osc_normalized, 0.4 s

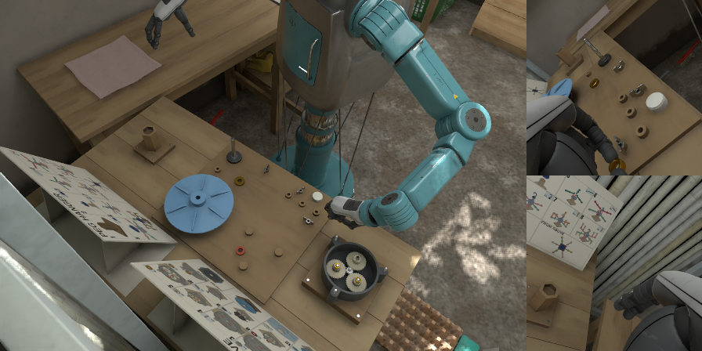R 475 -159 311, 0 0 -100, 100 0 0, 96, tips 15 -12 123, 21 106 124, 4 106 125. L 288 491 78, 2 -4 -100, -47 88 -5, 3, tips 18 -34 106, 18 -58 108, 7 -45 63. Camera 709 821 973, -28 -51 -81, -88 48 1

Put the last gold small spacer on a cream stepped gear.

[0.000, 0.000, 0.000, 0.000, 0.000, 0.000, -1.00, 0.000, 0.000, 0.000, 0.000, 0.000, 0.000, 0.000, 0.000, 0.000, 0.095, 0.469, 0.142, 0.001, -0.007, -0.166, 1.00, 0.000, 0.000, 0.000, 0.000, 0.000, 0.000, 0.000, 0.000, 0.000]
